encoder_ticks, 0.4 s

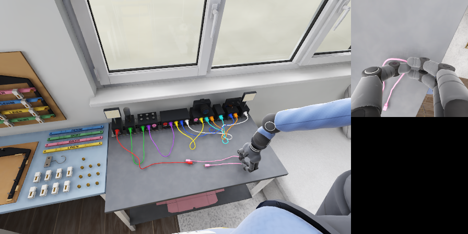R joints 72 74 -122 108 -42 -17 -69, 454 -514 33, -1 -1 -100, -99 -11 1, 0, tips 0 -8 159, 15 4 160, -15 5 160. Torso joints 892. Base. Head -16 49. Camera 129 36 961, 63 -21 -75, -28 -96 3
2862,2890,661,3279,1566,1853,1267,0,0,-8,159,15,4,160,-15,5,160,892,0,0,2048,1863,2603

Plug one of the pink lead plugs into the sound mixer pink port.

2838,2871,658,3245,1597,1859,1211,0,0,-1,154,15,-1,157,-15,-1,157,893,0,0,2048,1863,2603
